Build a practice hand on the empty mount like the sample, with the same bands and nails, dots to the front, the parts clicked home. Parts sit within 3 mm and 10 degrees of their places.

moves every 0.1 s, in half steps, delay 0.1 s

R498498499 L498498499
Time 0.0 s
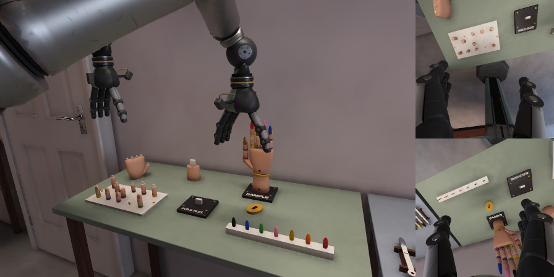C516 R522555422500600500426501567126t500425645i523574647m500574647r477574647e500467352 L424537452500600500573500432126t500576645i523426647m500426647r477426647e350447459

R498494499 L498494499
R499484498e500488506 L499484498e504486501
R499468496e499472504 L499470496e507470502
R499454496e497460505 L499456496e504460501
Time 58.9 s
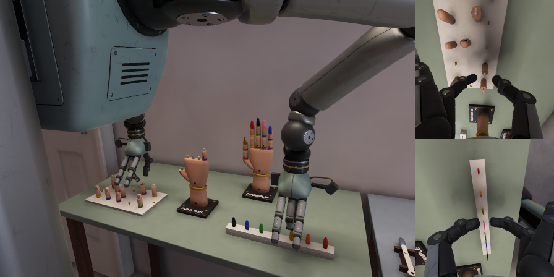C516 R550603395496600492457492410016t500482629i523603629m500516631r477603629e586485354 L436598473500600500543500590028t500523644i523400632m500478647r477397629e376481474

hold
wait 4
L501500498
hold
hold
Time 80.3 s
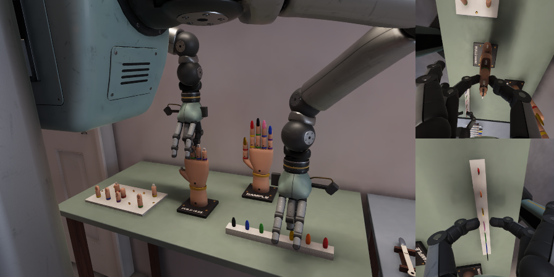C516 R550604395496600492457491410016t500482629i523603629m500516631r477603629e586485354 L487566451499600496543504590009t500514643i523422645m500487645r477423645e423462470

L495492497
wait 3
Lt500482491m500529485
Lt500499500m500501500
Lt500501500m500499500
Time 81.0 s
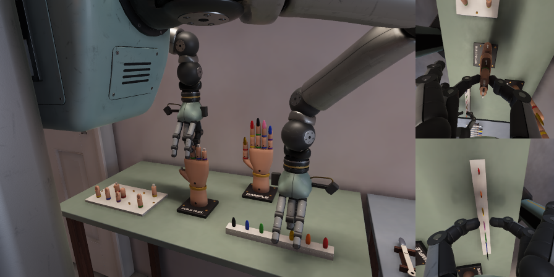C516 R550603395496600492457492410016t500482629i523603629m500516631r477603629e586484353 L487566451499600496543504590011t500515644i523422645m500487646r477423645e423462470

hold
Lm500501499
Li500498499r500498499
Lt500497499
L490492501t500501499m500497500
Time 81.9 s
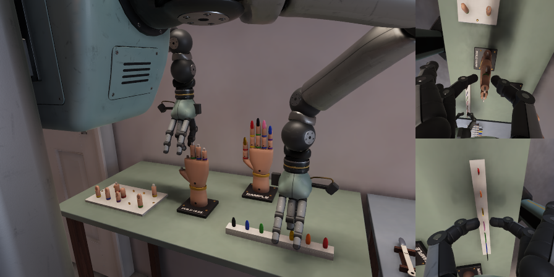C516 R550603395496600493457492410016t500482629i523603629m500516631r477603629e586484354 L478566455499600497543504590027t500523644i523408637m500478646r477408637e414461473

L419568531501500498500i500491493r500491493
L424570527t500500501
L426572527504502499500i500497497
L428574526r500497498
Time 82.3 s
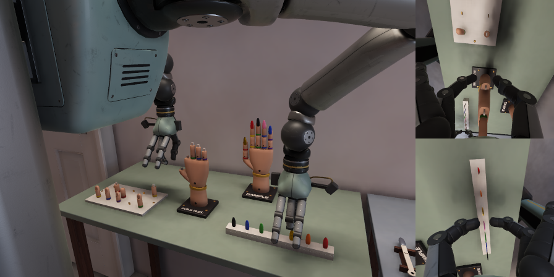C516 R550603396496600492457492410016t500482629i523603629m500516631r477603629e586485353 L463580461500600497543502590029t500524645i523399631m500478646r477400631e404467475

L430576524504500499500e445552505
Re499502502 L437568521e444556501
L449552518e458546497
L470530510e479522498
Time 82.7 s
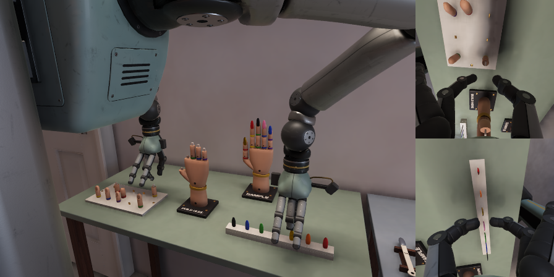C516 R550603395496600492457492410016t500482629i523603629m500516631r477603629e586485353 L449596467500600499543500590029t500524645i523398629m500478646r477397629e392478476

L486512502
L498500499
hold
hold
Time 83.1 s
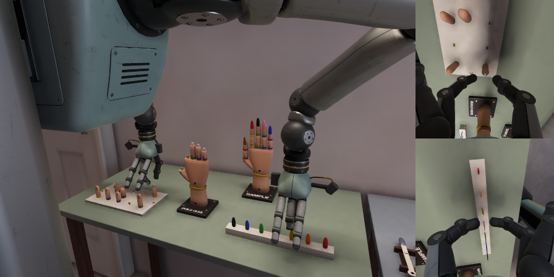C516 R550603395496600492457492410016t500482629i523603629m500516631r477603629e586485353 L447599468500600500543500590029t500524645i523398629m500478646r477398629e388481476

hold
hold
L501498498
hold
hold
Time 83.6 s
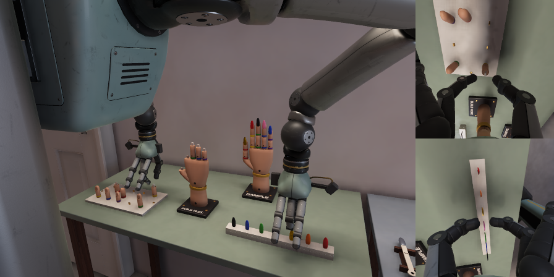C516 R550603395496600492457492410016t500482629i523603629m500516631r477603629e586485353 L447598467500600500543500590029t500524645i523398629m500478646r477398629e389481476

hold
hold
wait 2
L498508501
L498518501
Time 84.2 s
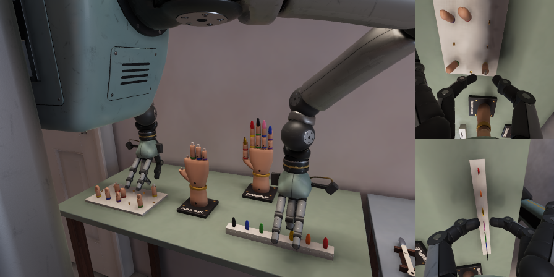C516 R550603395496600492457492410016t500482629i523603629m500516631r477603629e586485353 L447599468500600500543500590029t500524645i523398629m500478646r477398629e389481476

L498530499
L498536499t500498500m500501501
L498532499t500494500m500504501
L499522498m500505500
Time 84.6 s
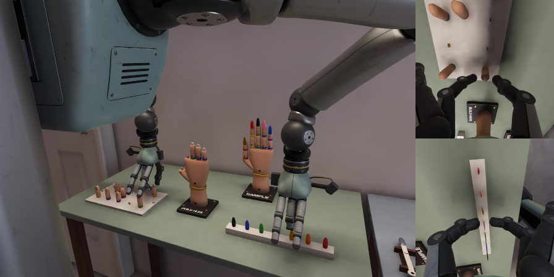C516 R550603395496600492457492410016t500482629i523603629m500516631r477603629e586485353 L447606468500600500543500590027t500523645i523398629m500478647r477398629e390485476

L499512498t500494500m500506500
Lt500494500m500506500
Lt500494500m500506500
Lt500497500m500503500
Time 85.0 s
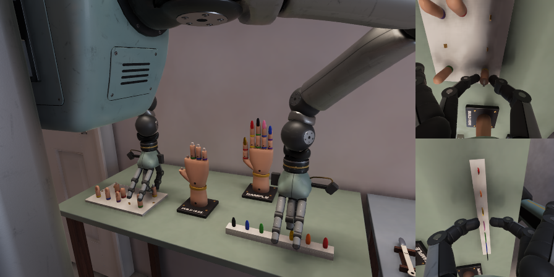C516 R550603395496600492457492410016t500482629i523603629m500516631r477603629e586485353 L447608467500600500543500590014t500516645i523398629m500484647r477398629e391487475

Lt500486494i500502502m500522490r500502502
Lt500474485i500504503m500540474r500505504
Lt500465476i500506505m500550459r500506505
Li500506505r500506505
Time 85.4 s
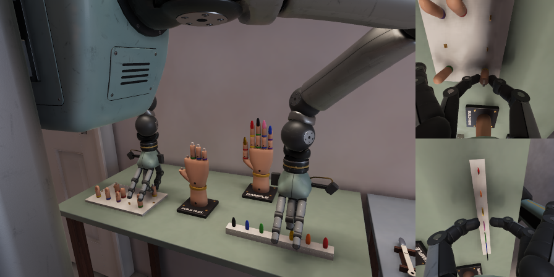C516 R550603395496600492457492410016t500482629i523603629m500516631r477603629e586485353 L447608468500600500543500590010t500514644i523401631m500486646r477401632e391487475

Lt500468480i500506505m500548463r500506505
Lt500474485i500507505m500543471r500506505
L498496499t500479489i500507504m500536478r500507505
L498484499t500485493i500507504m500529485r500507505
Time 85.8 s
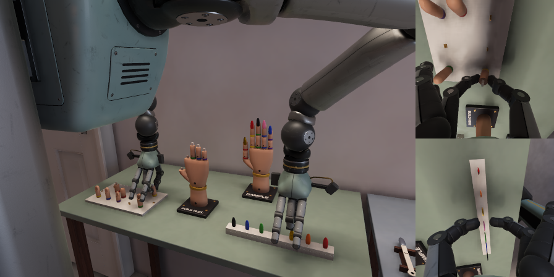C516 R550603395496600492457492410016t500482629i523603629m500516631r477603629e586485353 L447608467500600500543500590009t500513644i523408637m500486646r477408638e391487475

L500468500i500507504m500528486r500504503
L511454495t500484493i500507504
L526444489500502500500i500506503r500500499
L539432483498502501500i500506503e532462504
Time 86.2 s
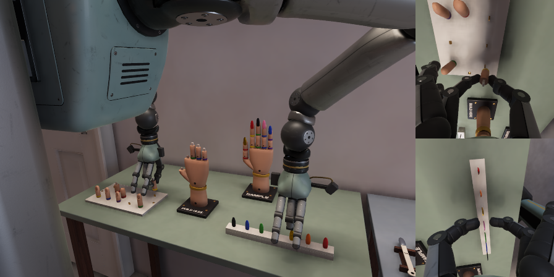C516 R550603395496600492457492410016t500482629i523603629m500516631r477603629e586485353 L449600467500600500543500590010t500514644i523417642m500486647r477413642e390484476

L549420480496500501500e540452503
L554416479497500503500
L556420478497500503500
L556422476497500503500
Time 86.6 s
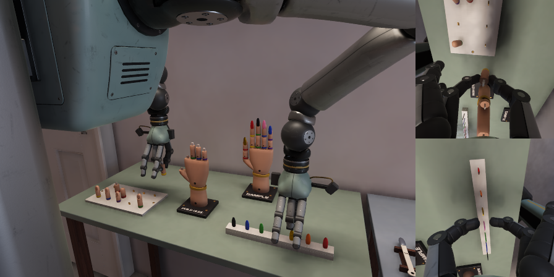C516 R550603395496600492457492410016t500482629i523603629m500516631r477603629e586485353 L462581462499600497544503590010t500514644i523421644m500486647r477417644e400472476

L558420476496500501500
L558422476496500501500
L558424478496500501500
L550438480496500501500e550458484
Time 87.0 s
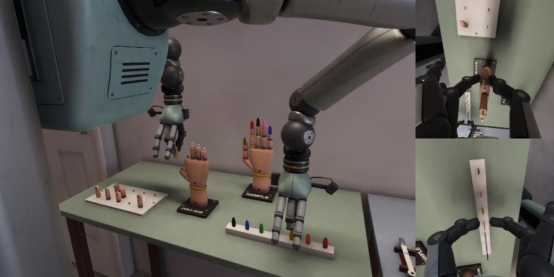C516 R550603395496600492457492410016t500482629i523603629m500516631r477603629e586485353 L473566457498600495544505590010t500514644i523421644m500486647r477417644e408465475

L543452482e547450481
L528478488e537468484
L514502492500500500500
L503508497
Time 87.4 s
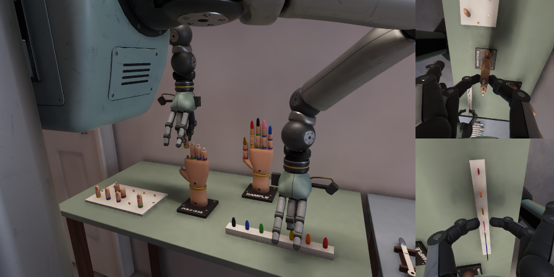C516 R550604395496600492457492410016t500482629i523603629m500516631r477603629e586485353 L482559454497600494544507590010t500514644i523421644m500486647r477417644e417456471

L498504499
hold
hold
L498498499
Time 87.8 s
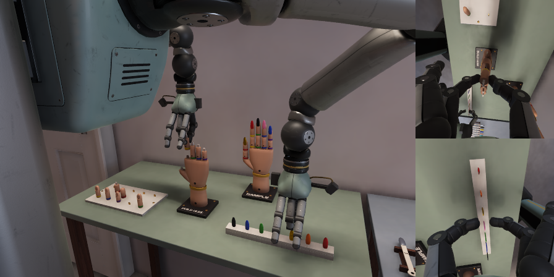C516 R550603395496600492457492410016t500482629i523603629m500516631r477603629e586485353 L482560454497600494544507590010t500514644i523421644m500486647r477417644e418457471

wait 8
L496498499
hold
hold
hold
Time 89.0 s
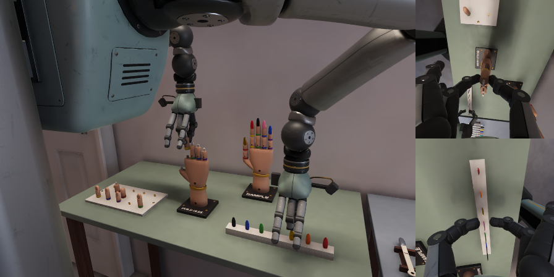C516 R550603395496600492457492410016t500482629i523603629m500516631r477603629e586485353 L482560454497600494544507590010t500514644i523421644m500486647r477417644e418457471

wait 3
L498506499
L498512499498498501500
L498518499
L498522501498498501500
L498522499
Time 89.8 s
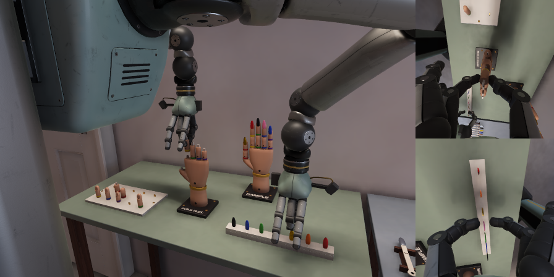C516 R550603395496600492457492410016t500482629i523603629m500516631r477603629e586485353 L482562454497600493543508590010t500514644i523421644m500486647r477417644e418459471

L498516499
L498506499
hold
hold
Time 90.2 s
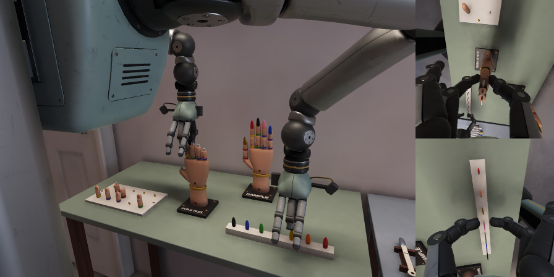C516 R550603395496600492457492410016t500482629i523603629m500516631r477603629e586485353 L482566454497600492542509590010t500514644i523421644m500486647r477417644e419461471

L498504499
L498508499
L498514499
L496518499
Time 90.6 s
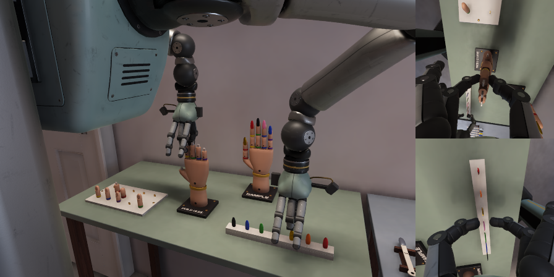C516 R550603395496600492457492410016t500482629i523603629m500516631r477603629e586485353 L482567454497600492542508590010t500514644i523421644m500486647r477417644e419462471

L496520499t500480491i500501501m500533481
L496524499t500476488m500537478
Lt500473485m500541473
Lt500471483m500545469
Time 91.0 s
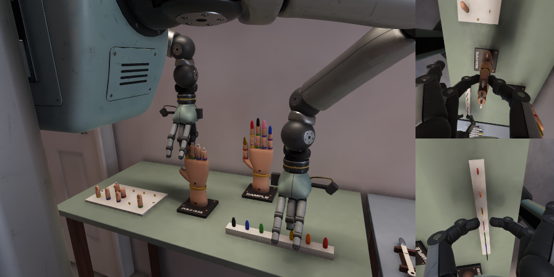C516 R550603395496600493457492410016t500482629i523603629m500516631r477603629e586485353 L482568454497600493542508590009t500513643i523422645m500486646r477417644e419463471

Lt500468480m500548463
Lt500467479m500550461
L495518497
L495510497
L495504497
L495498497
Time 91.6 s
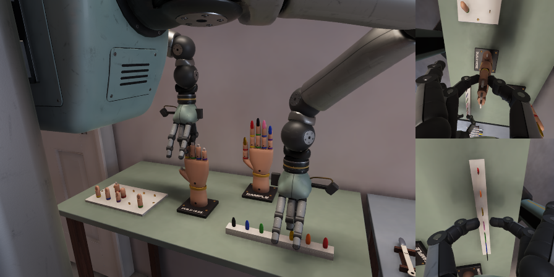C516 R550603395496600492457492410016t500482629i523603629m500516631r477603629e586485353 L482568454497600492543509590009t500512643i523422645m500486646r477417644e420463471

L495494497
L495494497500500500500
Lt500471483i500502500m500545468
Lt500472484m500543471r500495497
Lt500469481i500501500m500546466
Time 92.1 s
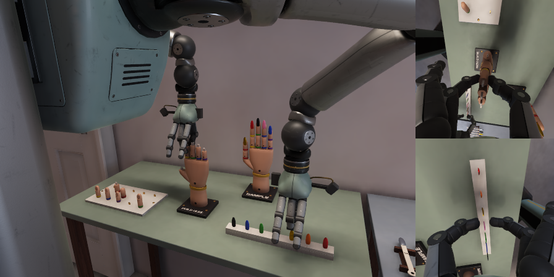C516 R550603395496600492457492410016t500482629i523603629m500516631r477603629e586485353 L482568454496600492543509590009t500513643i523424646m500486646r477417644e419463471

Lt500474486i500499500m500539475r500496498
Lt500491496m500515494r500501500
Lt500501500m500500501r500503502
Li500501500m500499500r500503502
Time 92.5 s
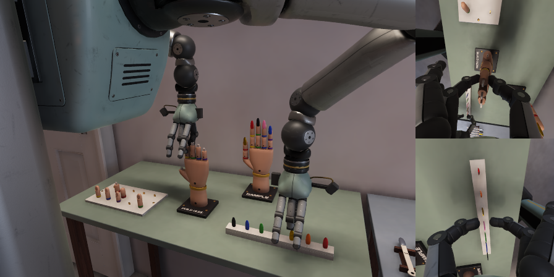C516 R550603395496600492457492410016t500482629i523603629m500516631r477603629e586485353 L482567454496600492543509590010t500513644i523423645m500486646r477414642e419463471

Lm500500499r500501501
hold
Li500495498r500497498
L496494499t500500499m500499499
L487480504t500505500i500493497m500495500r500495497
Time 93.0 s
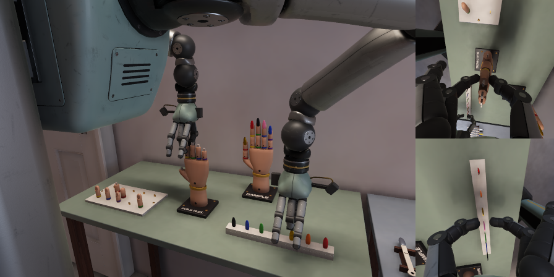C516 R550603395496600492457492410016t500482629i523603629m500516631r477603629e586485353 L482567454496600492543509590014t500516644i523423645m500484646r477416643e419462471

L471466508500498500500t500509500i500487493m500492500r500494496
L440474517500488500500i500486492m500494500r500489493
L416492525502478499500i500487491m500497500r500486489e417492515
L412508528502470499500t500502501i500489492e414504513
